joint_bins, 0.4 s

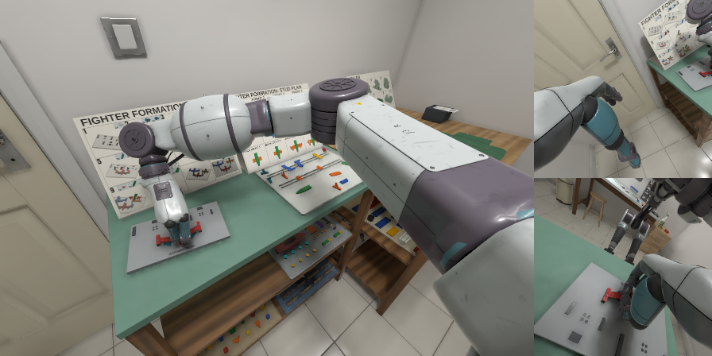R joints 130 29 -102 91 127 -94 -113, 656 -57 18, 1 0 -100, -99 14 -1, 0, tips 24 49 131, 28 65 133, 9 56 79. L joints 118 86 -52 137 82 -87 51, 539 346 245, 0 0 -100, -100 0 0, 119, tips 22 14 152, 30 -130 154, 6 -130 154. Torso joints 284. Base. Head -34 36. Camera 247 -49 449, 68 -45 -58, -55 -83 0

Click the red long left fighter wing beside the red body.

130 129 130 130 130 126 130 0 128 128 128 128 128 128 128 128 128 129 129 129 129 129 128 128 255 128 128 128 128 128 128 128 128 128 127 128 128 128 128 128
